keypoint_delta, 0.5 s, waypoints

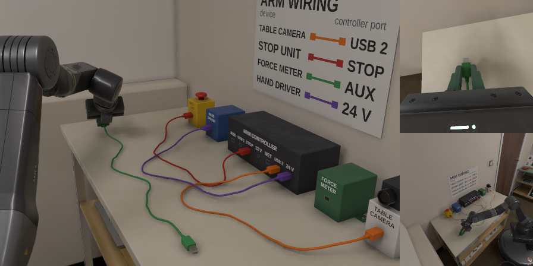R -316 431 1270, -26 70 66, 93 0 36, 17. Base. Camera 473, 0 35 94, 100 0 0

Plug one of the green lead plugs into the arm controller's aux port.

R550471447570499523541499498 B500500500
